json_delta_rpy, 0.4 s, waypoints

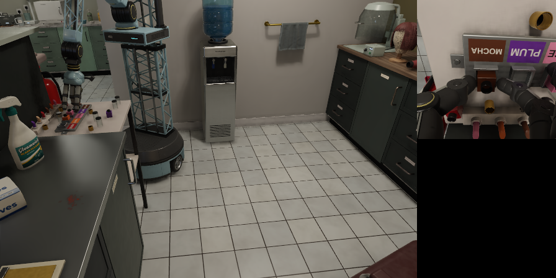R 708 111 908, 12 -11 -99, 86 51 5, 30, tips 0 -28 176, 30 96 176, 0 26 178, -30 99 175. Base. Camera 1719 1396 1486, -78 -37 -50, -41 91 -2

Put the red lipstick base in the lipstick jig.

{"arm": {"position": {"x": 0.1, "y": 0.1, "z": 5.8}, "grip": 0.24, "thumb": {"thumb_x": 0.0, "thumb_y": -3.0, "thumb_z": 0.0}, "index": {"index_x": 0.0, "index_y": 25.6, "index_z": -16.3}, "middle": {"middle_x": 0.0, "middle_y": 2.9, "middle_z": 0.0}, "ring": {"ring_x": 0.0, "ring_y": 22.6, "ring_z": -16.0}}}
